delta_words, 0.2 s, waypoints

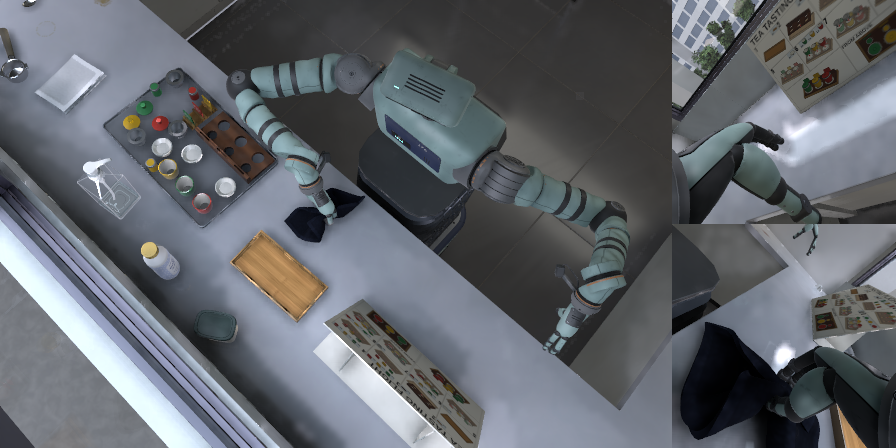R -1 1450 548, 0 100 0, 54 0 -84, 13, tips 12 26 104, 20 50 106, 3 52 105. L 548 1335 210, -1 100 0, 40 0 92, 81, tips 13 10 103, 18 -89 104, 3 -89 105. Base. Camera 1479, 2 94 34, 100 -2 0

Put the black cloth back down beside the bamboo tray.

R up 3 tipaway 0 open 22t501482501i499520501m500521501 L right 0 B500500500
